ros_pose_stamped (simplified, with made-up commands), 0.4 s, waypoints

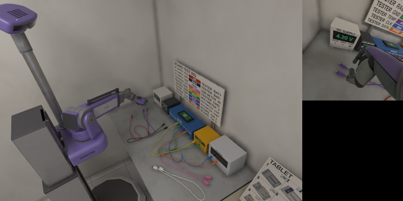R 598 312 90, 14 26 -96, 88 -47 0, 4, tips 17 31 104, 18 64 105, 6 36 87, -9 31 78, -18 32 71. Base. Camera 27 -969 1098, 38 73 -57, 84 -53 -12
pose: {position: {x: 0.5978, y: 0.3121, z: 0.0902}, orientation: {x: -0.847, y: -0.511, z: -0.126, w: 0.077}}
gripper: {position: 0.0038}
thumb: {thumb_x: 0.0171, thumb_y: 0.0313, thumb_z: 0.1041}
index: {index_x: 0.0179, index_y: 0.0644, index_z: 0.1051}
middle: {middle_x: 0.0065, middle_y: 0.0358, middle_z: 0.0868}
ring: {ring_x: -0.0085, ring_y: 0.0314, ring_z: 0.0785}
little: {little_x: -0.0184, little_y: 0.0323, little_z: 0.0706}
base: {forward: 0.0000, left: 0.0000, turn_left: 0.000}

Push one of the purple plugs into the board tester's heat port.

pose: {position: {x: 0.5966, y: 0.3167, z: 0.0506}, orientation: {x: -0.847, y: -0.511, z: -0.126, w: 0.076}}
gripper: {position: 0.0036}
thumb: {thumb_x: 0.0172, thumb_y: 0.0311, thumb_z: 0.1039}
index: {index_x: 0.0181, index_y: 0.0647, index_z: 0.1049}
middle: {middle_x: 0.0065, middle_y: 0.0359, middle_z: 0.0870}
ring: {ring_x: -0.0085, ring_y: 0.0313, ring_z: 0.0781}
little: {little_x: -0.0182, little_y: 0.0325, little_z: 0.0705}
